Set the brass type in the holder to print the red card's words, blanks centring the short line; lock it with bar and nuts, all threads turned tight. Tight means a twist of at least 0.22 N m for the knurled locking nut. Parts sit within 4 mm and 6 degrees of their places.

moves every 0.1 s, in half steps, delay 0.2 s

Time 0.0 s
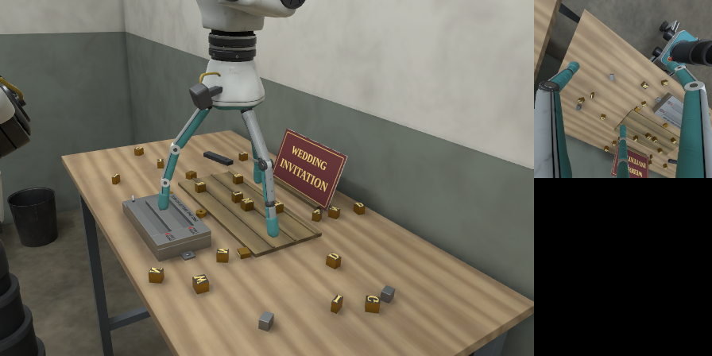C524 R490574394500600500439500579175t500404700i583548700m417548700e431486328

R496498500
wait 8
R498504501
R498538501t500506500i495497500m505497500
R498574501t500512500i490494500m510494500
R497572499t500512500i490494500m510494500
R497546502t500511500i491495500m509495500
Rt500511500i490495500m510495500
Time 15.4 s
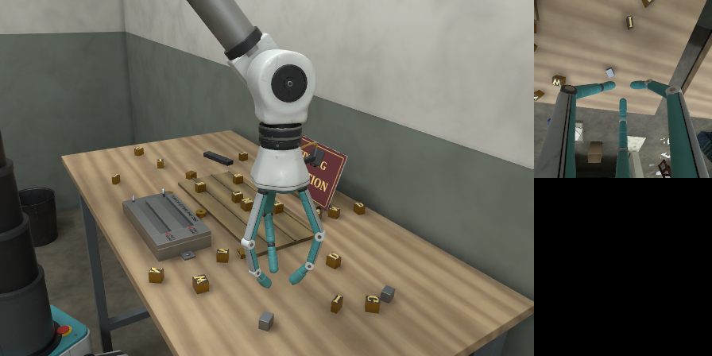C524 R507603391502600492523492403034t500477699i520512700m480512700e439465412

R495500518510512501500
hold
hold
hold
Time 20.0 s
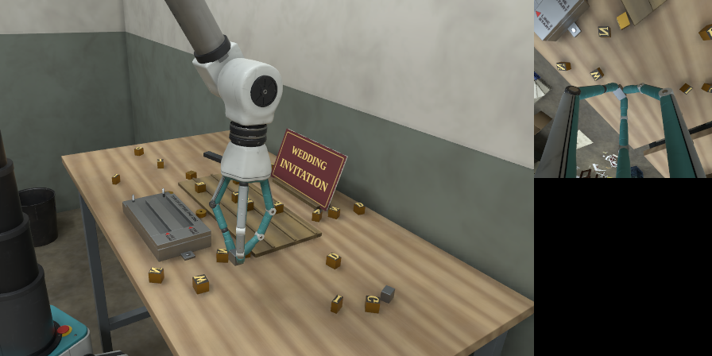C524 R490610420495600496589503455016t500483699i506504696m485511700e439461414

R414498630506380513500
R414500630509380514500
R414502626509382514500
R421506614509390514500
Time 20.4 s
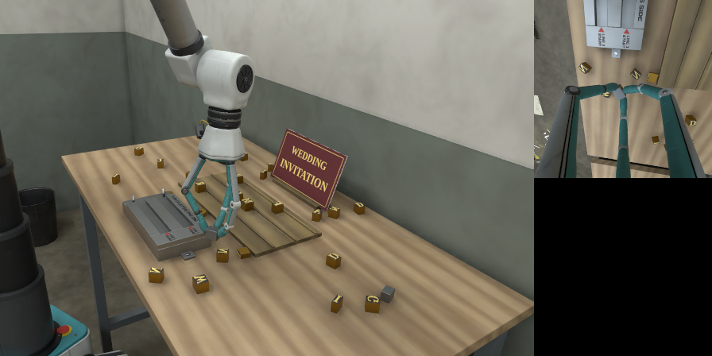C524 R477610440492599494598510520016t500483699i505503696m484511700e440460415

R430510602509404514500
R448518578506428510500
R463524554505452508500
R479522530503474505500
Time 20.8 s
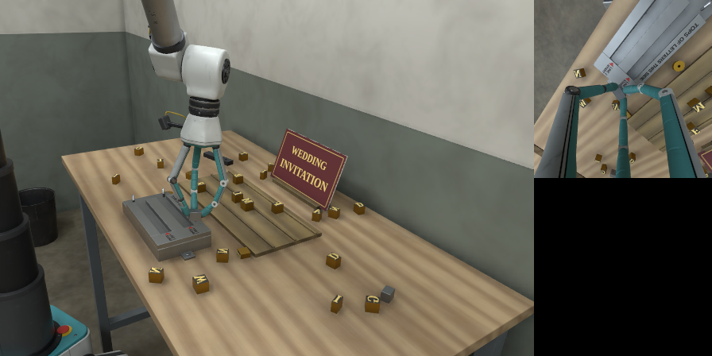C524 R464611459489599492566514573016t500483699i505503696m484510700e444464418

hold
R493504504
hold
hold
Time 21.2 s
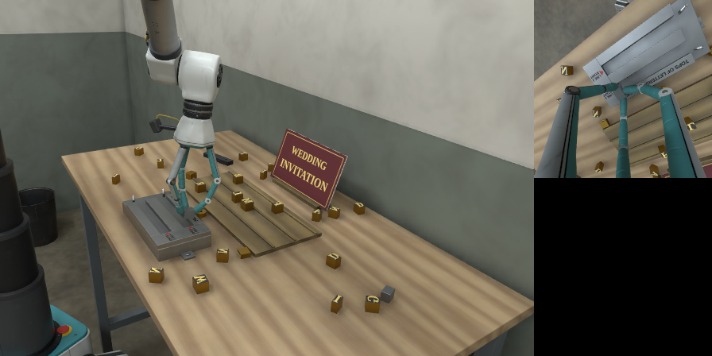C524 R460614466487599491549514586016t500483699i505503696m484510700e448469420

hold
hold
hold
R497498499
hold
R499498498
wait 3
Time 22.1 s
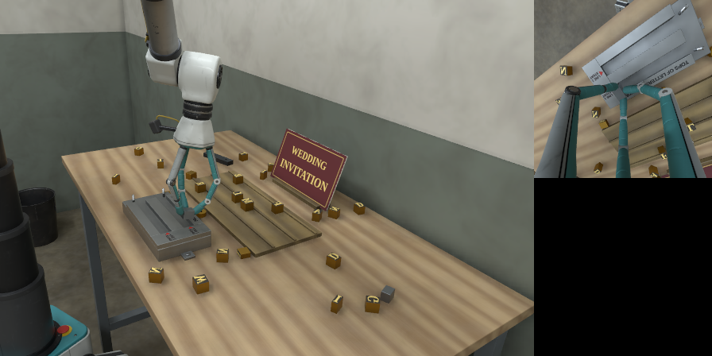C524 R460614466487599491549514586016t500483699i505503696m484510700e448469420

R493498500500498496500
R490500499498494494500
R489504498498494494500
R492508498500496496500
R493514500
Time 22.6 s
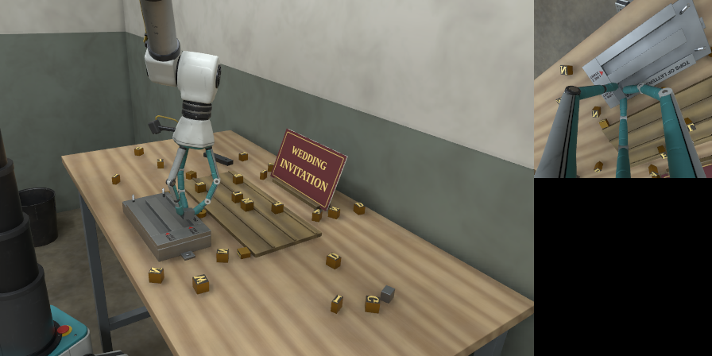C524 R459615465489599491547514587016t500483699i505503696m484510700e448469420

R497516502t500507498m509488496
R497514502
R498510501
R499506503
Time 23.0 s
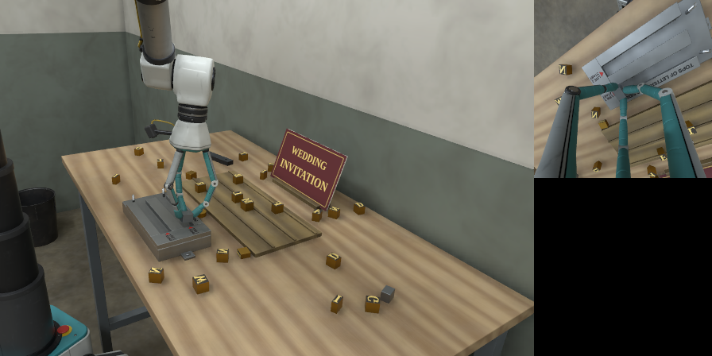C524 R459617465490599490547513588016t500483699i505503696m484510700e448470421

R502504503
R502504503501500497500
R500504500502500496500
R494506494508500486500
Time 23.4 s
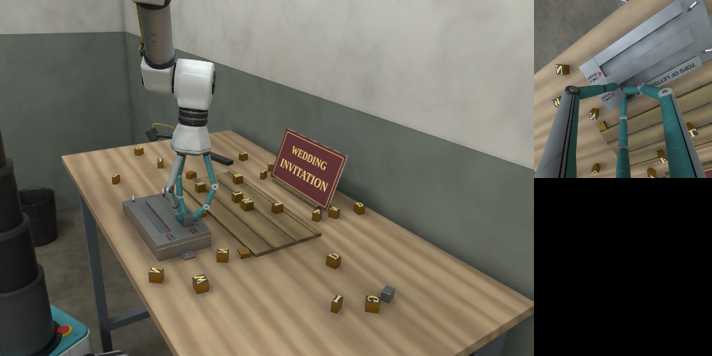C524 R459618466490599491547513588016t500483699i505503696m484510700e449471421

R492508491513500480500
R489506490514500477500
R489504493513500483500
hold
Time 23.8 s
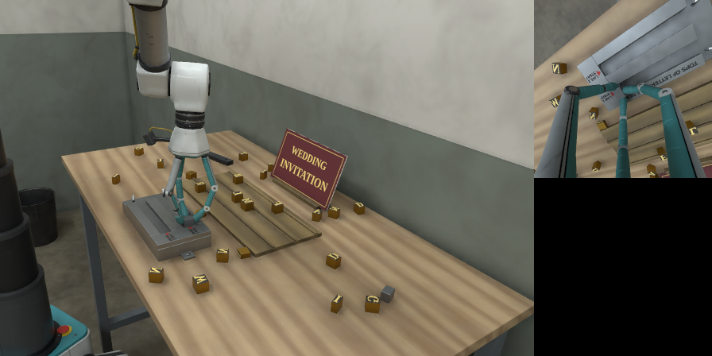C524 R460620465496600493547508588016t500482699i505503696m485509700e448471420

R493500497504500495500
hold
hold
hold
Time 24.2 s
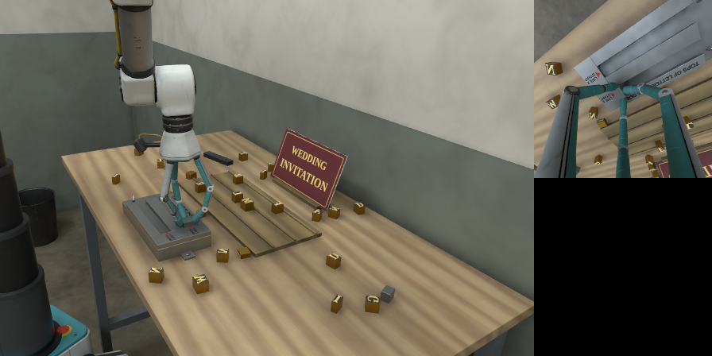C524 R459620465503600499548500588016t500482699i505503696m485510700e446470418

hold
R497500499t500504499m504494498
Rt500499500m500499500
Ri501501500m499500500
R497498499t500498500i502501500m499500500
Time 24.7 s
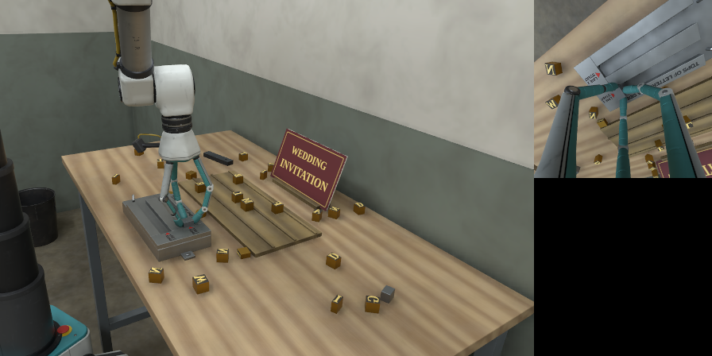C524 R459620465504600499548499588016t500482699i505503696m484510700e446470418

Rt500497500i503502500m498500500
R497494499t500496500i503502500m497501500
R497488499t500496500i503502500m497501500
R498480504t500498500i502501500
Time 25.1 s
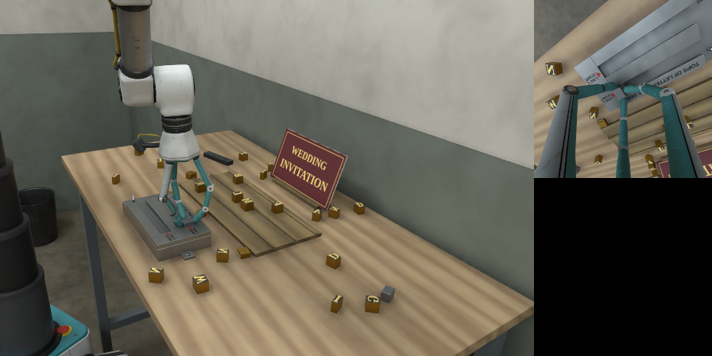C524 R459620464504600499548499588021t500479699i508505696m482511700e446470418

R505470518t500501500i506503501e493488497
R512464537t500501500i508504502
R531464571500492500500i508504503m500499499
R544472600498486501500t500499500i506503502
